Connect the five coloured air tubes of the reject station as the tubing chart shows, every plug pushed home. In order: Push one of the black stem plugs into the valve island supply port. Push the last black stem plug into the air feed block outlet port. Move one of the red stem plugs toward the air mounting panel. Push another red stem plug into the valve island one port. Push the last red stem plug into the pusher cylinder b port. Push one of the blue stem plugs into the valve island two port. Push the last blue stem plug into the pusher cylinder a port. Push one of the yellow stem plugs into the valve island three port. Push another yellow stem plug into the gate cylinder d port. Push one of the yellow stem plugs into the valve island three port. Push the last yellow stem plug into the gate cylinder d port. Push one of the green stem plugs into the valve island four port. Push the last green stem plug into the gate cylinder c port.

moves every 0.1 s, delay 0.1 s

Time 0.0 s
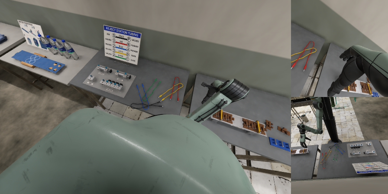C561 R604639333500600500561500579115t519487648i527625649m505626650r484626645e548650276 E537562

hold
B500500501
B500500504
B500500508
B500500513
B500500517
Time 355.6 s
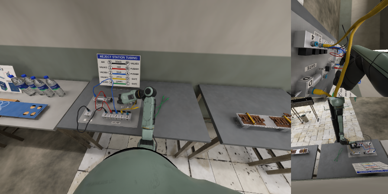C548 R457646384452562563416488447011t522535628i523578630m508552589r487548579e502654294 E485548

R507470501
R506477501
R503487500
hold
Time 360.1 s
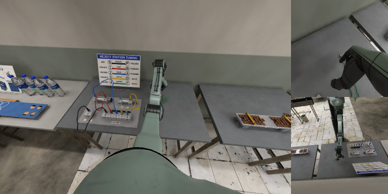C548 R526652417456590500589544511048t520510648i520602650m508552590r487548579e511619331 E485548

R510521495496528490500
R510520493497527488500
R510520492499526487500
R510518490500526486500
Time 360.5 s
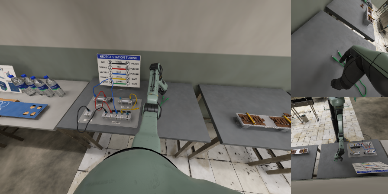C548 R532661415473596511590529469048t520510648i520602650m508552590r487548579e508618332 E485548

R510516489500525485500
R511514488501524483500
R510512488502523482500
R509509488504521481500
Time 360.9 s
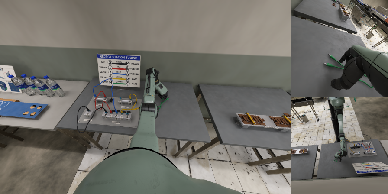C548 R538669411501599517576510436048t520510648i520602650m508552590r487548579e504618332 E485548

R508506488504518481500
R506504490503514485500
R505501494503509490500
R502500497502504495500
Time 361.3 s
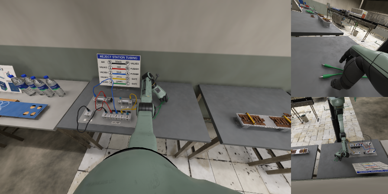C548 R543672406532593518556497417048t520510648i520602650m508552590r487548579e501617333 E485548

hold
hold
R513497499499501500500
R527496498
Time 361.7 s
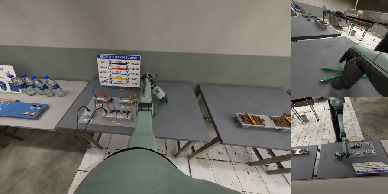C548 R544672405537591518553496415048t520510648i520602650m508552590r487548579e500617333 E485548

R531501498500502500500
R528507497500502500500
R517511498
R505513500
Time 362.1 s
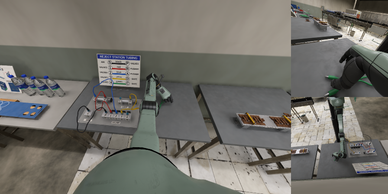C548 R556672404537591517551495414048t520510648i520602650m508552590r487548579e506614334 E485548

R500512500
R501509499
R507504494
R512502489
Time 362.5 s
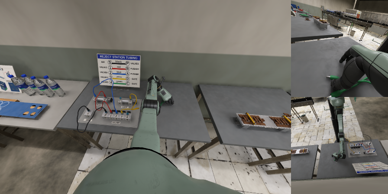C548 R558677404538591517551495414048t520510648i520602650m508552590r487548579e507613335 E485548

R509502491
hold
Rt499502501
hold
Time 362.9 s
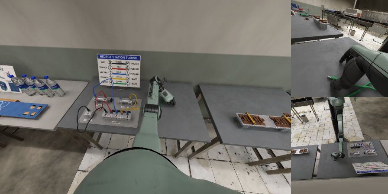C548 R561677401537591517551496414049t520509648i520602650m508552590r487548579e509619331 E485548

Rt499502499i499499498
R502505499500500500500t500505493i500495492
R503508498501499501500t501510485i501492487
R504511498501499501500t501512482i502491484
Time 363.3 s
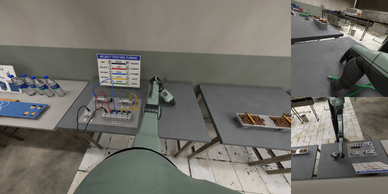C548 R561678401537591518551496414046t520511647i519599647m508552590r487548579e509619331 E485548

R504510501501499501500t501509486i502492488
R501507503501499501500t501508494i502491494
R499505504t501509498i502491498
R497504506501500500500t501509500i501495500
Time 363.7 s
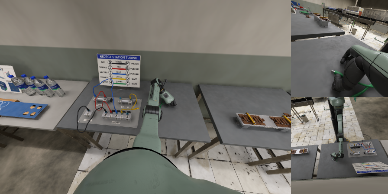C548 R562682401535591520552499415026t522525629i522587631m508552590r487548579e510621330 E485548

R496502507t500506500i500495500
R497501504t499500500i500496500
Rt499498500
Rt499500500
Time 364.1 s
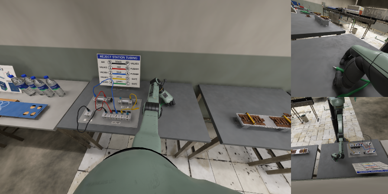C548 R561683404535591521552500415013t523534629i523579631m508552590r487548579e509616333 E485548

Rt500501500
Rt501507498i502492497m500500498r500500499
R499500499500502500500t502514494i503485493m500499496r500500496
R498499499500503500500t501515494i502486493
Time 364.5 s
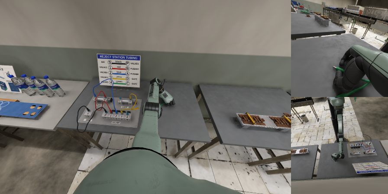C548 R561683404535591521552500415007t523537627i524574629m508552588r487548579e509616333 E485548

R498499500500504500500t499496502i498507503m500500502r500500502
R498501499500504500500t499493503i498510504m500500503
Rt499491504i498511505
R499500500500501500500t499496502i499504502m500501501
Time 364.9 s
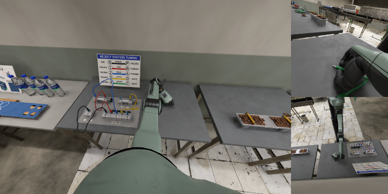C548 R560683403536591519547500412008t523537627i523577630m508552589r487548579e510611335 E485548

hold
hold
Rt500501500i501498499
Rt500505500i501494500
hold
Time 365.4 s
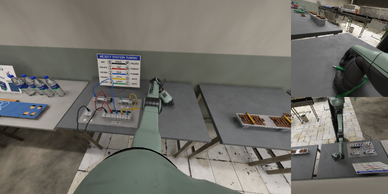C548 R560683403536591519547500412012t522535629i523578631m508553590r487548580e510610336 E485548

Ri500495500
Ri500495500
Ri500495500
Rt500501500i501495500
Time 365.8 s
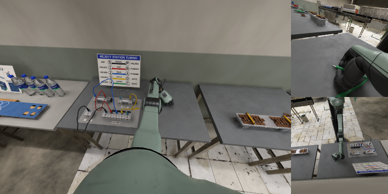C548 R560683404536591519547500412004t523539629i524572631m508553590r487548580e510610336 E485548

Rt500503500i501494500
Rt500503498i501496497
Rt501512494i502489493m500500497r500500497
Rt502521488i504482486m500499496r500500496
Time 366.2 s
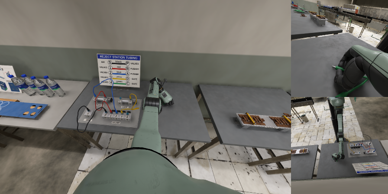C548 R560683403536591519547500412001t523540629i525567631m508553590r487548580e510610336 E485548

Rt502517491i503485490
Rt501514494i502487493m500500496r500500496
Rt501510496i502490496m500500496
Ri498490495m500500496r500500497
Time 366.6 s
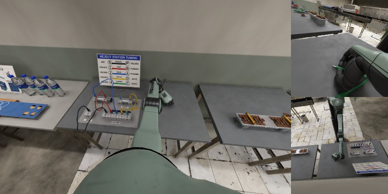C548 R560683403536591519547500412000t523541628i528566630m508552585r487548575e510610336 E485548

Rt503513493i495490494m500500496r500501497
Rt503516492i500487492m500500496r500501497
Rt503518491i503485491m500500496r500501497
Rt503519490i503483490m500501497r500501497
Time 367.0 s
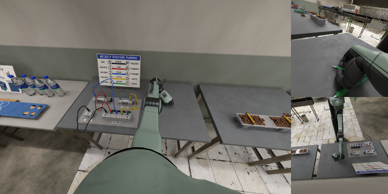C548 R560683403536591519547500412000t522541628i525566630m508552580r487549571e510610336 E485548

R500499500t504522487i504481487m500501498
R500494500t504523486i504480486m500502498r500501498
R500487500t504521488i504482488r500502499
R499479501499498502500t503517491i503485491m500501498r500501498
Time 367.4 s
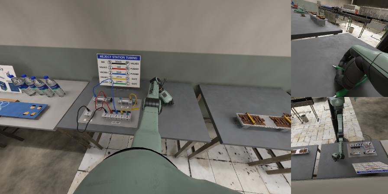C548 R560682403536591519547500412000t522542628i525566630m508553576r487550568e510611335 E485548

R497476503499495505500t502512494i502489494m500501498r500501498
R494484504498489510500t502513493m500500499
R491492506497484514500t503516492i503486492r500501500
R488494507497480517500t504519490i504483490m500499501
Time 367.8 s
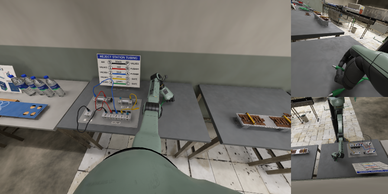C548 R558674405526594520555502416000t522542628i525566630m508555574r487552566e510617332 E485548

R485493507497475518500
R483492506498471518500t503515492i503487492
R483490505499469517500t502510495i502491495
R483488504501468515500t502513494i502489494
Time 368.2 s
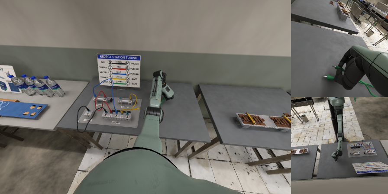C548 R550671408493598519579517441000t523542628i525566631m508554575r487552566e512623328 E485548

R483486502502467513500t502515492i503486492r500499501
R484484499502466511500t503518490i504484490
R485484496503466510500t503520489i504482489
R486483494505466508500t503522487i504480487
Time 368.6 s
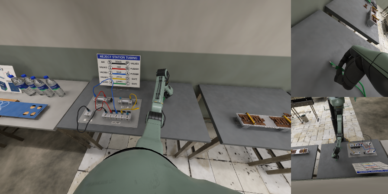C548 R542664408466593510593535487000t523542628i525566631m508554575r487552567e514628323 E485548

R489483491506466506500t504523486i505479486
R491482490506465505500
R493483489506465503500
R495483487507466502500
